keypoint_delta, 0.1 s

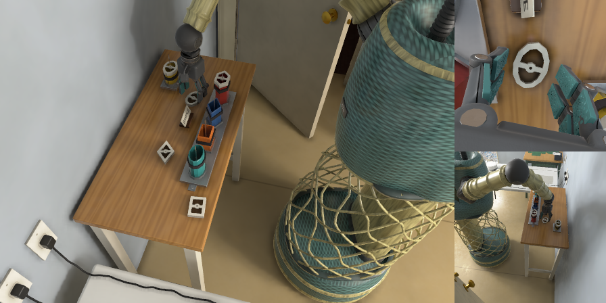R -113 925 965, 0 100 0, -86 0 51, 67. Base. Camera 1811, 1 80 60, 100 -1 0

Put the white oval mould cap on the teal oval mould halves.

R500517499500501501499501499 B500500500
